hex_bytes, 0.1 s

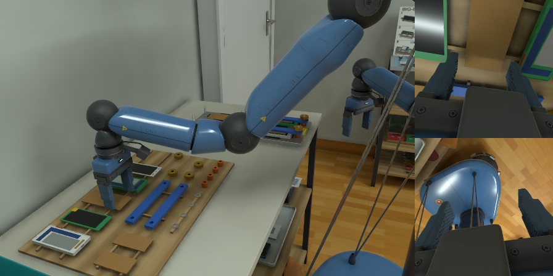R 512 577 1194, 0 100 0, 87 0 50, 94. L -261 525 769, 0 100 0, 40 0 92, 71. Base. Camera 567, -3 44 90, 100 6 0

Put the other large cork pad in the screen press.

8008008008008008000008058058358008008003E1800800800
